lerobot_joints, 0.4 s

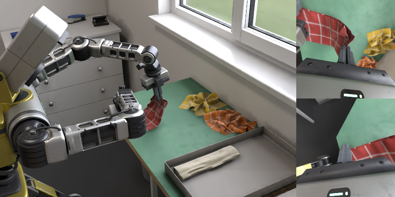R joints 87 3 -102 80 -86 45 -9, 440 165 17, 6 55 -84, 99 -10 0, 0. L joints 105 12 -110 57 105 -77 -45, 599 92 118, 17 1 -99, 98 4 17, 3. Torso joints 300. Base. Camera 20 -1078 875, 35 79 -50, 90 -44 -5
{"right_j1.pos": 86.9, "right_j2.pos": 3.1, "right_j3.pos": -101.8, "right_j4.pos": 80.1, "right_j5.pos": -85.8, "right_j6.pos": 44.6, "right_j7.pos": -9.4, "right_grip.pos": 0, "left_j1.pos": 105.1, "left_j2.pos": 12.3, "left_j3.pos": -110.0, "left_j4.pos": 57.4, "left_j5.pos": 104.7, "left_j6.pos": -77.5, "left_j7.pos": -45.2, "left_grip.pos": 2, "t1.pos": 299.6, "forward.pos": 0.0, "left.pos": 0.0, "turn_left.pos": 0.0}

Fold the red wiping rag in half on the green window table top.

{"right_j1.pos": 86.7, "right_j2.pos": 2.9, "right_j3.pos": -102.0, "right_j4.pos": 79.7, "right_j5.pos": -85.8, "right_j6.pos": 44.7, "right_j7.pos": -9.6, "right_grip.pos": 0, "left_j1.pos": 104.8, "left_j2.pos": 12.2, "left_j3.pos": -110.1, "left_j4.pos": 57.0, "left_j5.pos": 103.0, "left_j6.pos": -75.4, "left_j7.pos": -45.1, "left_grip.pos": 0, "t1.pos": 299.3, "forward.pos": 0.2, "left.pos": 0.0, "turn_left.pos": 0.0}
